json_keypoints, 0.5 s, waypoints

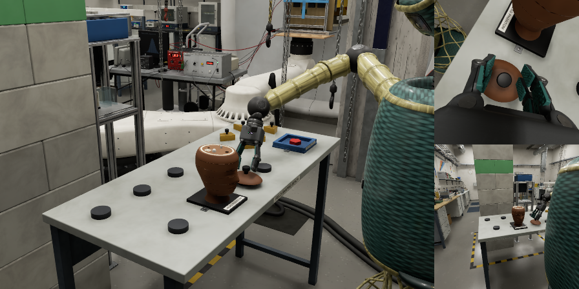R 611 -257 77, 4 58 -81, 100 -6 0, 55. Base. Camera 228 1158 686, 31 -89 -34, -94 -33 1
{"arm": {"points": [607.1, -326.8, 174.8, 574.2, -255.0, 77.0, 648.7, -259.7, 77.0]}, "base": [0.0, 0.0, 0.000]}

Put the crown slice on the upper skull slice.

{"arm": {"points": [607.0, -326.7, 175.5, 593.4, -256.1, 77.7, 629.6, -258.4, 77.7]}}
